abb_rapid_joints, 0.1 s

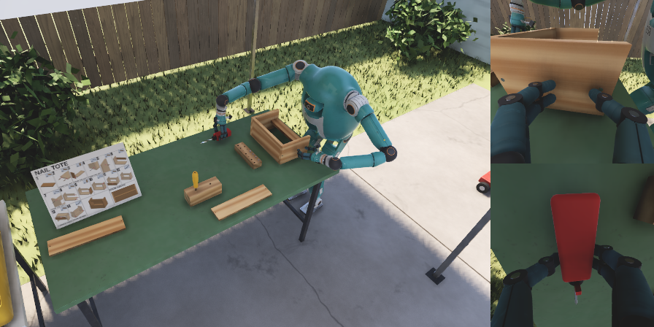R joints 87 39 -40 48 64 -86 -72, 695 -234 51, 16 10 -98, -4 99 10, 35, tips 0 -23 143, 12 29 148, -12 29 148. L joints 10 66 -11 117 136 -51 -1, 350 174 74, 10 -96 -25, -99 -9 -4, 50, tips 0 34 145, 12 -33 146, -12 -33 146. Torso joints 422. Base. Camera 1548 1187 1359, -44 -58 -68, -82 56 5
T_ROB_R: MoveAbsJ [86.7,39.4,-40.1,48.3,63.9,-85.8,-72.0], vmax, fine, tool0;
T_ROB_R: g_MoveTo 34.7;
T_ROB_R: Set_thumb [0.0,-22.5,142.9];
T_ROB_R: Set_index [11.5,29.2,147.5];
T_ROB_R: Set_middle [-11.5,29.3,147.7];
T_ROB_L: MoveAbsJ [10.1,66.5,-10.6,117.0,136.1,-51.3,-1.5], vmax, fine, tool0;
T_ROB_L: g_MoveTo 49.7;
T_ROB_L: Set_thumb [0.0,34.1,145.3];
T_ROB_L: Set_index [11.5,-32.7,146.4];
T_ROB_L: Set_middle [-11.5,-32.7,146.1];
Set_torso [421.6];
Set_base [0.0,0.0,0.0];

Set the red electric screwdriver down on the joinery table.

T_ROB_R: MoveAbsJ [89.0,34.7,-41.0,39.6,62.0,-82.0,-71.8], vmax, fine, tool0;
T_ROB_R: g_MoveTo 19.9;
T_ROB_R: Set_thumb [0.0,14.4,122.0];
T_ROB_R: Set_index [11.5,-5.9,133.0];
T_ROB_R: Set_middle [-11.5,-6.8,132.7];
T_ROB_L: MoveAbsJ [10.1,66.4,-10.6,117.0,136.1,-51.3,-1.5], vmax, fine, tool0;
T_ROB_L: g_MoveTo 50.2;
T_ROB_L: Set_thumb [0.0,34.8,145.5];
T_ROB_L: Set_index [11.5,-33.6,146.4];
T_ROB_L: Set_middle [-11.5,-33.0,146.1];
Set_base [-0.1,-0.1,0.0];
